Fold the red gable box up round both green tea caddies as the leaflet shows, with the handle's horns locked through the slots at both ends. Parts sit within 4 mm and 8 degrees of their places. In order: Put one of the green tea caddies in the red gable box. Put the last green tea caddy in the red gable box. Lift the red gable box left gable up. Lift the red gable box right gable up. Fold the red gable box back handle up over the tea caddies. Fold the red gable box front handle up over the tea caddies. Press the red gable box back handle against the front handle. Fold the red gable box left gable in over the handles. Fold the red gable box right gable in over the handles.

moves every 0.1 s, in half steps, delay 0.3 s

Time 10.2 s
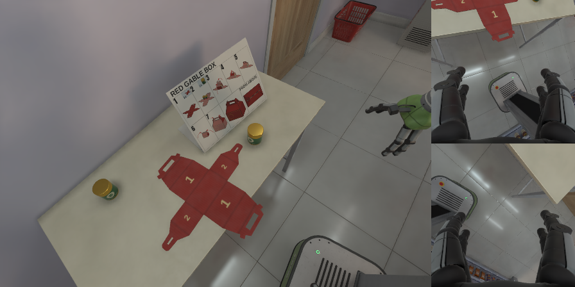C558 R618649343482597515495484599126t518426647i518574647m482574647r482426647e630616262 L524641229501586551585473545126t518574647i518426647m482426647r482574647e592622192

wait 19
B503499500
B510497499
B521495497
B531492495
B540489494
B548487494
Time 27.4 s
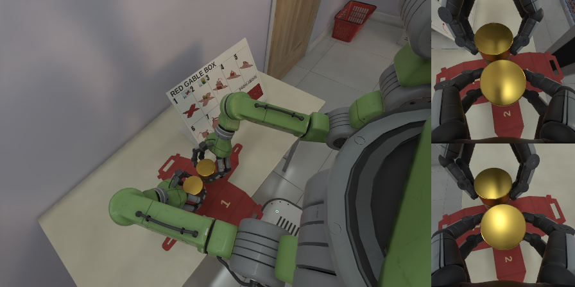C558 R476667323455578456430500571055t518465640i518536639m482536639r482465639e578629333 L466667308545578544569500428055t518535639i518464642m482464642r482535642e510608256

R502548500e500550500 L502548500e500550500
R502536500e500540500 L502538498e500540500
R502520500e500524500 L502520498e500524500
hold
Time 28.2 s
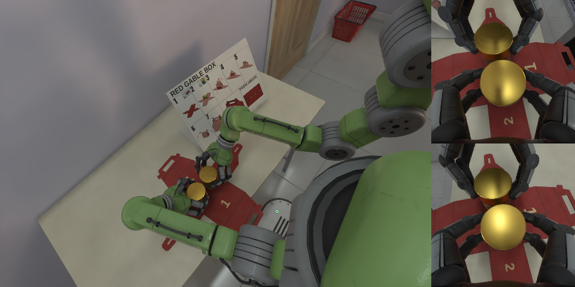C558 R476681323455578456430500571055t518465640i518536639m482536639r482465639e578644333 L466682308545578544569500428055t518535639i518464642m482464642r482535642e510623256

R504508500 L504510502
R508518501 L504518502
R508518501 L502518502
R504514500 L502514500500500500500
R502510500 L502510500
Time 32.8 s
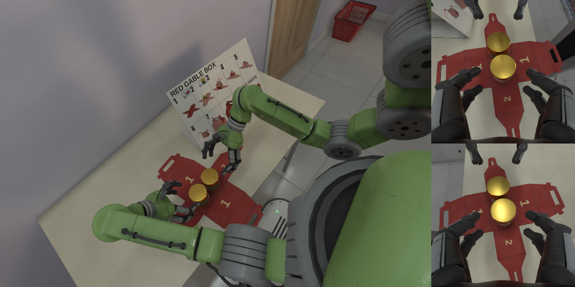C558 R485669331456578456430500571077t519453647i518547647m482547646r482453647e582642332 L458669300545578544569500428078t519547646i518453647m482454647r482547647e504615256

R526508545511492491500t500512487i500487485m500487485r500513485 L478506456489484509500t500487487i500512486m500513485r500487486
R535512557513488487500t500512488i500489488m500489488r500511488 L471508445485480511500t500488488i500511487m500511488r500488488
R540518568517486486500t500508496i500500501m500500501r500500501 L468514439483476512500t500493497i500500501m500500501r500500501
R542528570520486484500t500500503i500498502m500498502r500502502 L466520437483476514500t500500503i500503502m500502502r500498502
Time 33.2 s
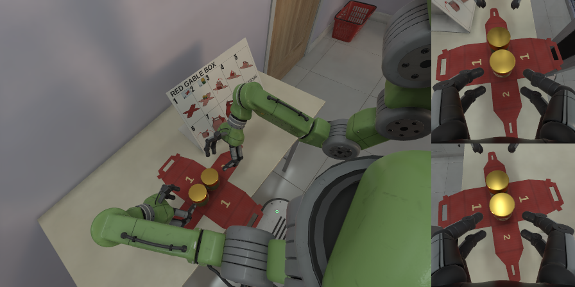C558 R487670335459580457428499569060t519461641i518537640m482537640r482463640e581642332 L456670296542580543573500431060t519539640i518462640m482463639r482538640e505615255

R540544564520488484500t500494503i500497498m500497498r500503498e489494507 L466536439483484514500t500506504i500503498m500503499r500498498e507534491
R535558553515492487500t500498496i500498495m500498495r500502495 L467552443483494514500t500502496i500502494m500502495r500498494
R530564543513494489500t500503494i500499496m500499496r500501496 L468562451485502513500t500498495i500501496m500501497r500499496
R525558532513494491500t500505496i500499499m500499499r500501499 L473564461487504509500t500495496i500501499m500501499r500499499
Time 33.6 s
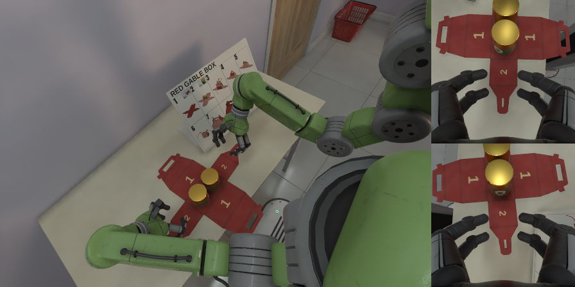C558 R495675350471589464422499562047t519468636i518532635m482532635r482468635e578641335 L448674283527588539583499444048t519531636i518468636m482468635r482532636e507618252

R518544522 L482552474489504507500i500502500
R513528513506498497500t500499501i500498499r500502499 L490532483493504505500t500502501i500501499m500501499
R507512507t500501500i500499500r500501500 L497514492t500497498i500505498m500505498r500495498
Lt500499499i500500499m500500499r500499500
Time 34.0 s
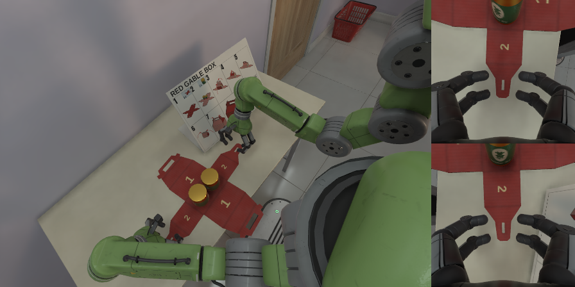C558 R501687358479593471418500558043t519470631i518529631m482529630r482471631e578642335 L441687274522593530583499444044t519530631i518470631m482471631r482530631e505625251

Lt500498499i500499500m500499500
Li500498501m500498501r500502501
Ri500501500
L502498500500500502500r500501500
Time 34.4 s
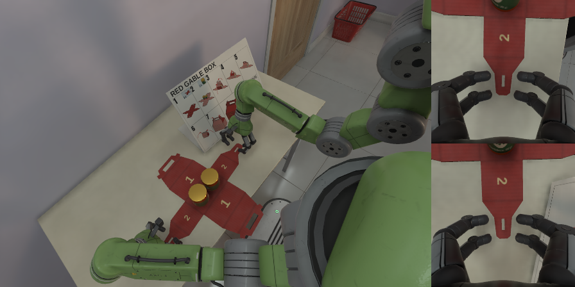C558 R502690360480594472418500558041t519471631i518528631m482528631r482472631e578642335 L440690272521594529582500442040t519529630i518473630m482473630r482527630e504627251

hold
hold
R502514500 L502514498
R502530500 L500528498498500500500
R502532500 L500530500
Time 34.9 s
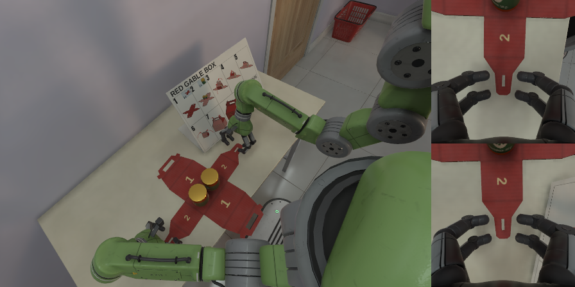C558 R502690360480594472418500558041t519471631i518529631m482528631r482472631e578642335 L440690272520594528582500442041t519529630i518471631m482472631r482528631e505627251

R502524498 L500524500
R502518498 L502518500
R504514498 L502514498
R502508500
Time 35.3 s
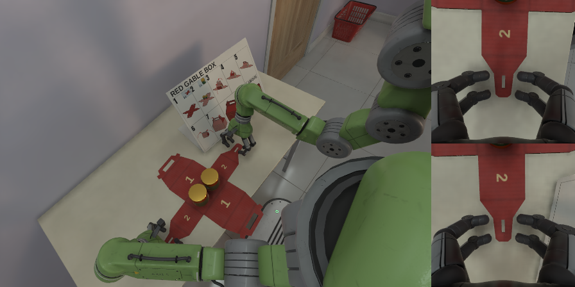C558 R502694360480594472418500558041t519471631i518529631m482528631r482472631e578643335 L440694272520594528582499442041t519529630i518471631m482472631r482529631e504629251

L504502500
Rr500499500
hold
Rt500503500i500497500m500498500r500502500 Lt500497500i500503500m500502500r500498500
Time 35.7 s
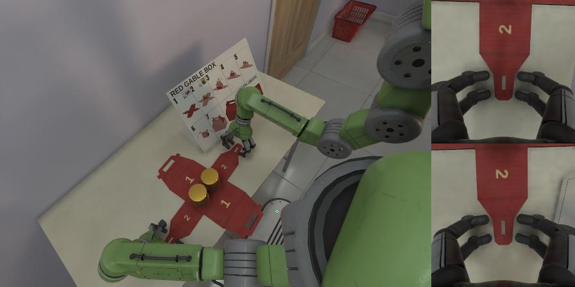C558 R502697359480594472418500558041t519471631i518529631m482528630r482472630e579643334 L440697272520594527582500442041t519529630i518471631m482472630r482528630e504630251

Rt500505500i500495500m500495501r500504501 Lt500495500i500505500m500505500r500495500
Rt500505500i500495500 Lt500495500i500505500
Ri500495500m500495501r500504501 Li500505500m500504500r500495500
Rt500502500i500495500m500495500r500505500 Lt500498500i500505500m500504500r500496500
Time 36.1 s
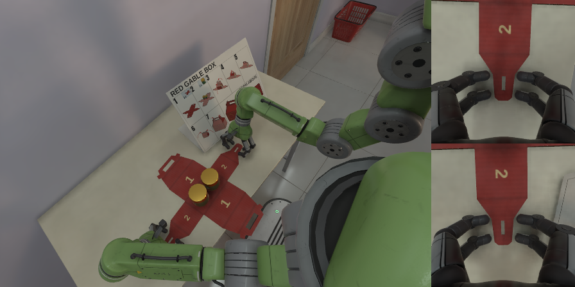C558 R502697360480594473418499558039t519473631i518528631m482527630r482472630e579644335 L440697272520594527582500442038t519527630i518473631m482473630r482528630e504630252

Rt500502500i500495500m500496500r500505500 Li500504500m500504501r500496501
Rt500503500i500497500 Lt500498500r500501501
Rt500503500m500499500r500500501 Lt500497500m500499500
Rt500499499i500498499m500497499r500503499 Lt500500499i500502499m500502499r500497499
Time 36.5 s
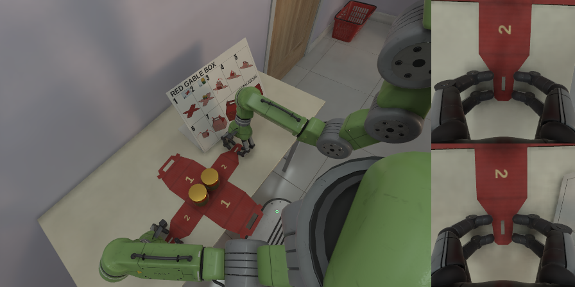C558 R502697360480594473418499558028t519477631i518522631m482521631r482478630e579644334 L440698272520594527582500442028t519523630i518479630m482478630r482522630e504630252

Rt500501498i500495497m500493497r500506497 Lt500499499i500505498m500505498r500494498
Rt500502498i500492496m500491496r500509496 Lt500498498i500508496m500508497r500491497
hold
Ri500497499
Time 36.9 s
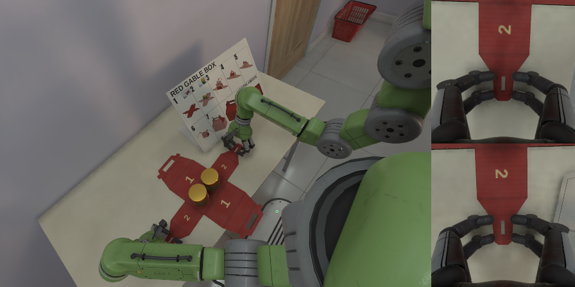C558 R502697360480594473418499558024t519479630i518519630m482521631r482478630e579644334 L440698272520594527582500442024t519521630i518481630m482479630r482522630e504630252

Li500501500
hold
Rt500499502i500507504m500498500r500503500
Rr500504500
Rm500497500 Lt500501503i500493504m500503501r500497501
Rr500505500 Lr500496501
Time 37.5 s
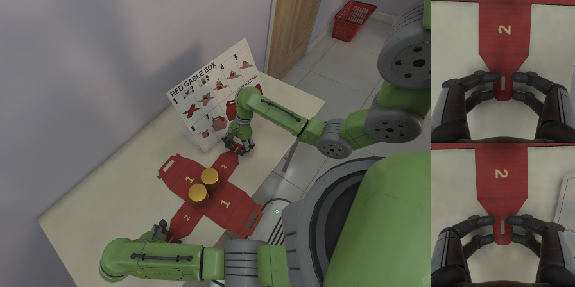C558 R502697360480594473418499558014t519481629i518512627m482521630r482478630e579644334 L440698272520594527582500442015t519518628i518488627m482479630r482522630e504630252

Rm500496500r500505500
Rr500506500 Lm500504500r500495500
R502500498m500495499 L502500500i500499500r500495499
R500490498500500498500r500507499 L502490502500502500500
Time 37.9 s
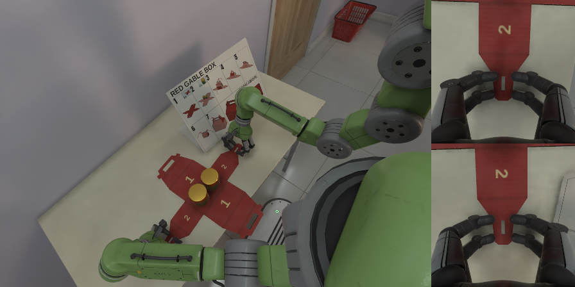C558 R502697360480594473418499558022t519480631i518519631m482521631r482478631e579643335 L440697272520594527582500442020t519519630i518483630m482479631r482522631e504630252

R500474496502500498500m500494498 L504474504498502502500m500505498r500494498
R497452494504500496500 L505452507496500504500
R495438487507500495500m500493497r500507497 L509438509493500505500
R490432483509500495500 L515432515491500505500m500506497r500493497
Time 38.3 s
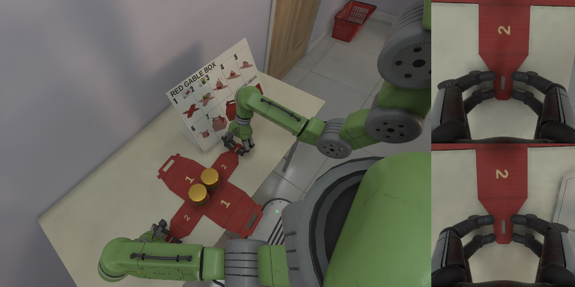C558 R502696360481594473418500558022t519480631i518519631m482522632r482479632e579643335 L440696272520594527581500442023t519520631i518481631m482479632r482521632e504630252

R488432477509500495500m500492496r500507496 L518432522491500505500
R483434470509500495500r500508496 L522436528491500505500m500507497
R479438468509500493500m500491496 L523440532491500505500m500508496r500493496
R479450470507500495500m500491495r500508495 L521452530494500503500r500492496
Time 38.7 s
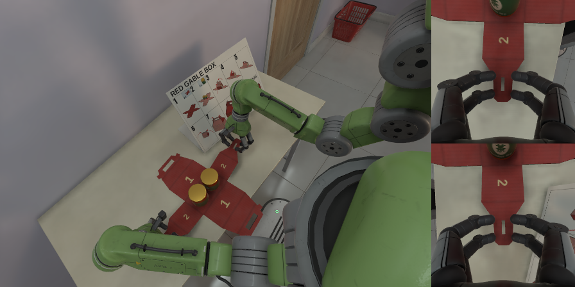C558 R501684357484596479418500558022t519480631i518519631m482522632r482479632e577641335 L442683274516596522581500442023t519520631i518481631m482478632r482521632e508626252

R484464476504500496500r500509495 L518466524496500504500
R491482487m500490495 L511482513m500509496r500492496
R498492496m500490495r500509495 Lm500509495r500491495
Rr500510495
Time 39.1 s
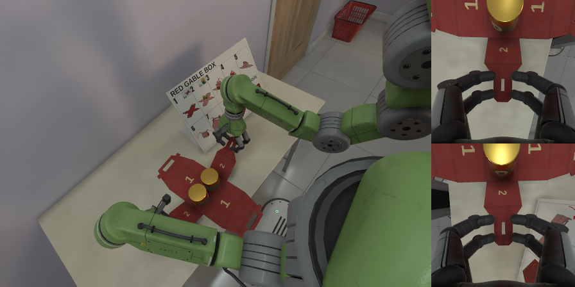C558 R496672351488598484418499558022t519480631i518519631m482522632r482479632e573636336 L446672280512598516582500442023t519520631i518481631m482479632r482521632e513621253

Rm500489494r500510494 Lm500510495
Rt500497500i500504500m500492494r500507494 Lt500503500i500497500m500507495r500494495
Rt500492500i500509500m500498495r500501495 Lt500509500i500491500m500501496r500500496
Rt500492500m500500495r500500495 Li500491500m500499496r500501496
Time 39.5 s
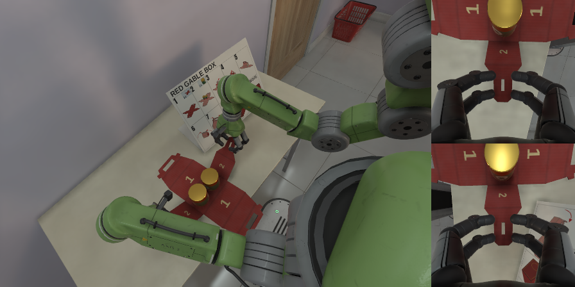C558 R495671350489598485418500558022t519480631i518519631m482521632r482479632e571635336 L447671282511598515582500442023t519520631i518481631m482479632r482521632e514620254

Rm500501497r500499497 Lm500497497r500502497
Rm500505501r500495501 Lm500496499r500503499
Rm500507504r500494504 Lm500494502r500505502
Lm500495503r500505503
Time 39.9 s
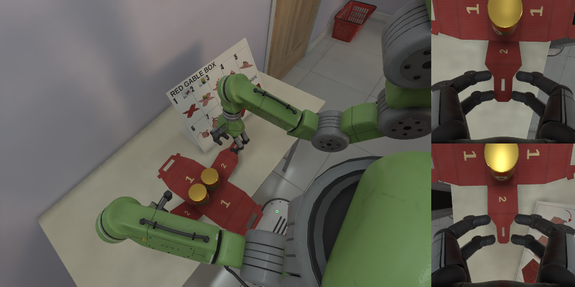C558 R495671350489598485418500558037t519473631i518527631m482520627r482479627e571635336 L447671282511598516582500442038t519528631i518473631m482479628r482522628e514620254

Rr500497502
hold
hold
L502498502
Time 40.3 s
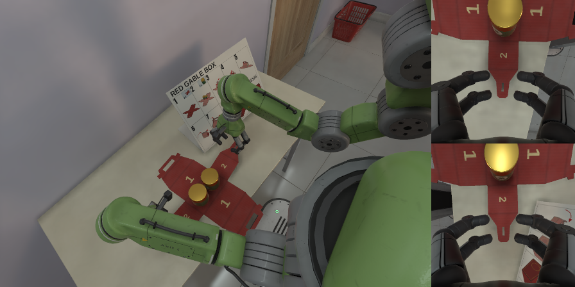C558 R496671350489598485418500558040t519472631i518528631m482527630r482473630e571635336 L447671282511598516582500442041t519529631i518472631m482473630r482527630e514620254

L496496518
L488494539
R498502496496500504500 L478492564500498498500
R497506494491502507500e502502500 L470490588e449496531
R493510489487506511500 L467490601502496500500
R491514485481508514500 L468492606
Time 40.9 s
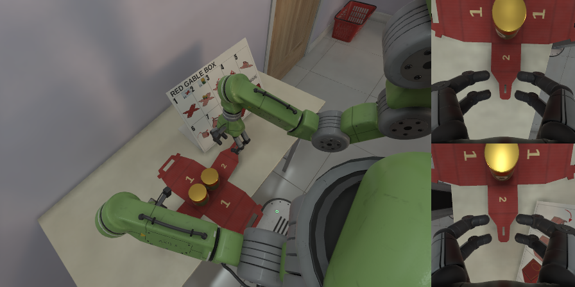C558 R496671350489598485418500558040t519472631i518528631m482527630r482472630e571635336 L446671285511598515582500442041t519529631i518472631m482472630r482528630e512620255

R488514481478508520500 L470504606500498502500
R488514479476508522500 L471520602495498506500
R488516479474508522500 L475538598493500509500
R488518481474508522500 L477552594491502511500
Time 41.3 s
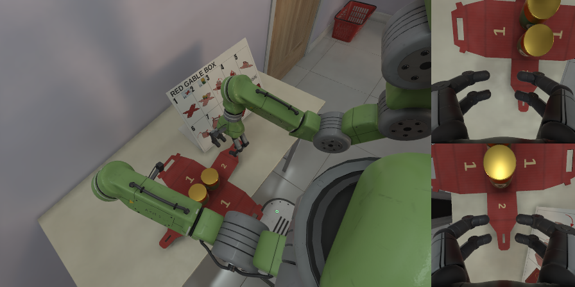C558 R493673347481595476420500561040t519472631i518528631m482527630r482472630e574637335 L438669305512598516583499444041t519529631i518471631m482472630r482528630e500618263

R490520483476508522500 L479560592489502511500
R491522485476508520500 L478562590489502511500
R493540487485506515500 L480558585491502511500
R493558487493504507500 L483550573491502511500
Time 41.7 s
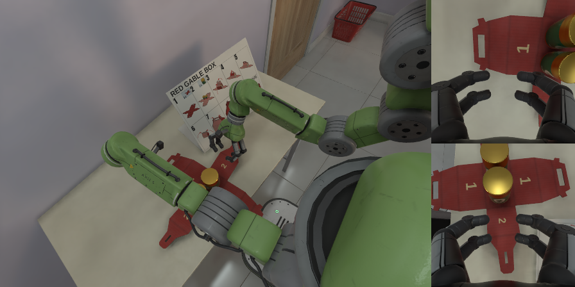C558 R490676343466586461424499565040t519472631i518528631m482528630r482472630e579640334 L432677326509599510583498444041t519529631i518471631m482472630r482528630e491617276

R497554492 L489536553495502510500
R498538496 L493522531497502506500
R502518498 L497510512
Re496508502
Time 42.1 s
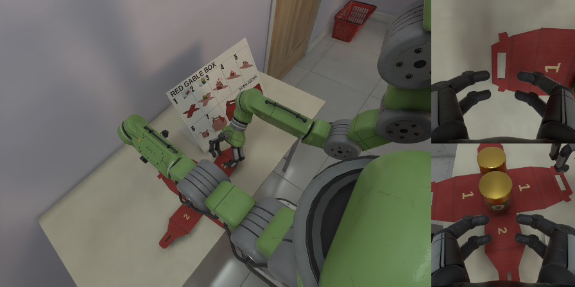C558 R488684340456577453427500568040t519472631i518528631m482528630r482472630e583642332 L428689343503600501582498443041t519529631i518471631m482472630r482528630e482613291

L502500498502500502500
hold
L502498498
hold
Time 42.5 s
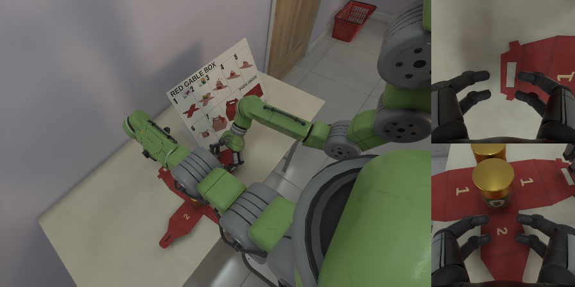C558 R487689340456577453427500569040t519472631i518528631m482528630r482472630e583643332 L426692348501600499581499442041t519529631i518471631m482472630r482528630e480611296

hold
hold
hold
hold
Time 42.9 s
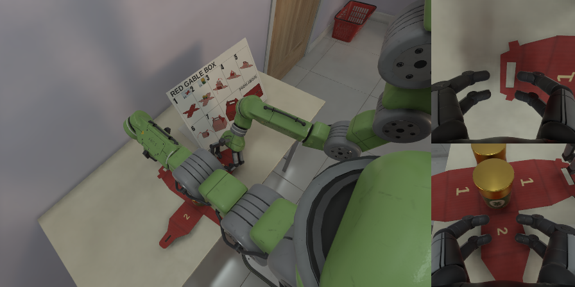C558 R487689340456577454427500569040t519472631i518528631m482528630r482472630e583644332 L427692348500600500581499442041t519529631i518471631m482472630r482528630e481611295

L500498496
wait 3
R500512498 L502514498t500493499i500506499m500505500r500495500
R502522498 L502528498i500511499m500511500r500489500
R502524498 L502530496i500511500m500511500r500489500
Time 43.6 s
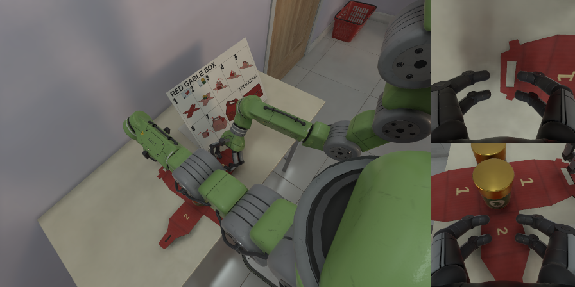C558 R487689340456577454427500569040t519472631i518528631m482528630r482472630e583643332 L426692347500600500581500442041t519529631i518471631m482472630r482528630e480611295

R502518498 L500522496t500495500i500505500m500505500r500495500
R502514498500500500500 L500518498t500499500i500500501
R502512498 L502514498t500501500i500503499m500503499r500497499
L502508498502500502500t500501500i500502500m500502500r500498500
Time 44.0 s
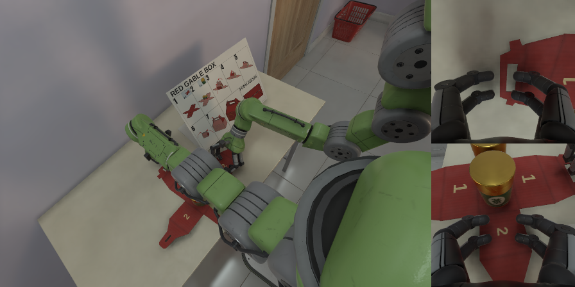C558 R487693340456577453427500569040t519472631i518528631m482528630r482472630e583644332 L426696347500600499581499442026t519522630i518480630m482480631r482520630e480612296

Lt500496500
Lt500498500i500503499m500502499r500498499
Rm500501501 Lt500496499i500506497m500506497r500494497
Lt500496499i500507497m500507497r500493497
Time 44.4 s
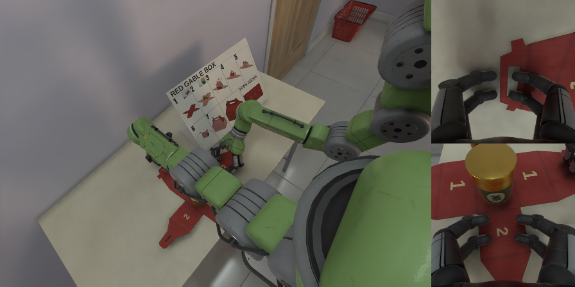C558 R487695340456577453427500569040t519472631i518528631m482527630r482472630e583644332 L426699347500600500581500442022t519521630i518483630m482483630r482517630e479612296

Rr500500501 Lt500495499i500508497m500509497r500492497
Lt500495498i500507497m500507497r500492497
hold
Lt500498499i500506497m500506497
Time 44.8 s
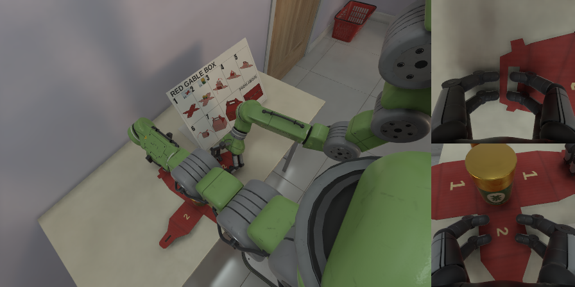C558 R487695340456577454427500569040t519472631i518528631m482527630r482472630e583644332 L426700347500600500581500442012t519516629i518488628m482488628r482513628e479612296

hold
hold
Rm500502501
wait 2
Rr500499502 L502490498504500504500
L504478498507500511500
L504468496511500515500
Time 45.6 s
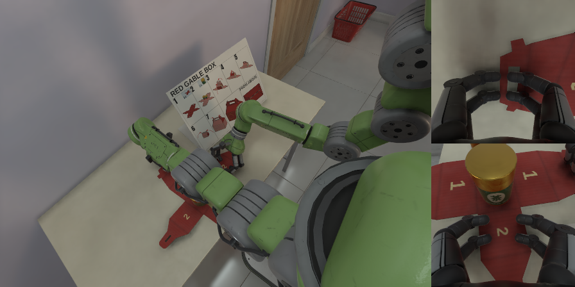C558 R487695340456577454427500569040t519472631i518528631m482528630r482472630e583644332 L426700347500600500582500442008t519513628i518489628m482489629r482513629e479612296

R502504498 L506464497512500517500
Rm500502501 L509464495514500519500
L511462493516502522500
L513458491518502524500
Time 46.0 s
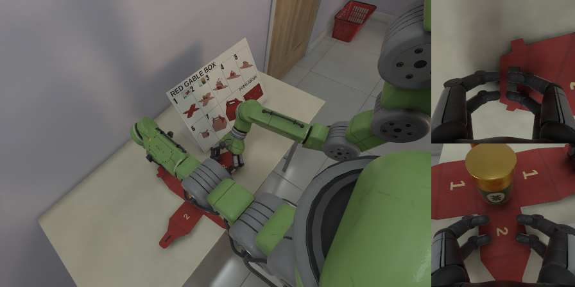C558 R487695340456577453427500569040t519472631i518528631m482528631r482472631e583644332 L426695347492599506581510443007t519512628i518489629m482489629r482513629e485617292

L511470493512500517500
hold
Rr500499501 L502498500
hold
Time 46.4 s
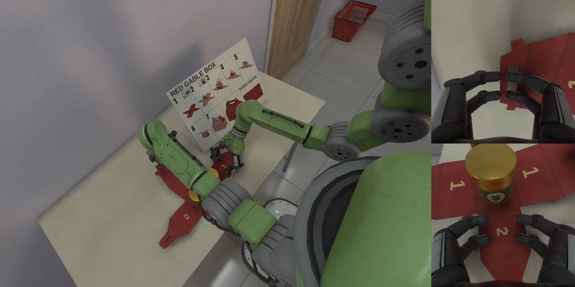C558 R487695340456577453427500569040t519472631i518528631m482528631r482472631e583644332 L428687346476596517578529445006t519511627i518489628m482489628r482513630e496625282

R500500500
hold
hold
R502500498 L502498498
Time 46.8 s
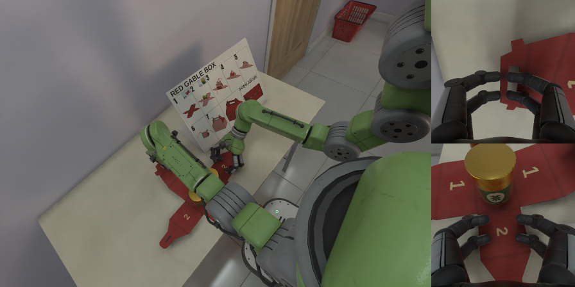C558 R487695340456577454427500569040t519472631i518528631m482528631r482472631e583644332 L428686346475595518578530445006t519511627i518489628m482489628r482513630e498626280

hold
Rm500501500
Rr500501500 L502496498
L504484496t500501501i500503499m500503499r500495497
L507470495498500498500t500504502i500498501m500498501r500499499
L509464493498502498500t500505503i500494502m500494502r500503500
Rm500499500 L507468495498502498500
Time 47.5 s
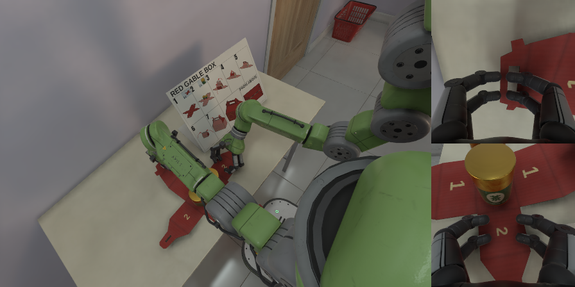C558 R487695340456577453427500569040t519472631i518528631m482529631r482472631e583644332 L428686346475595518578530445006t519511627i518489628m482489628r482513630e498626280

L504482496
Lm500498501r500502501
hold
hold
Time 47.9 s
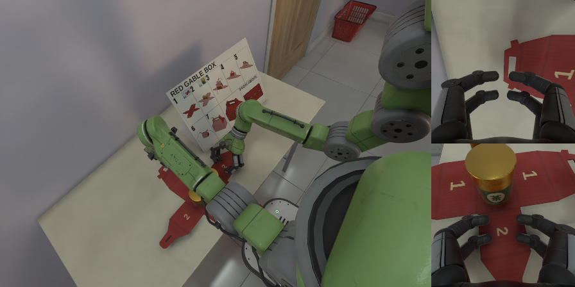C558 R487695340456577453427500569040t519472631i518528631m482529631r482472631e583644332 L429680345477596517578529444015t519516630i518485630m482485630r482515630e498624279

hold
Rm500499500 L500512502496500496500
L497528506493500491500
L495542510489500487500
Rr500499500 L493546509489500485500
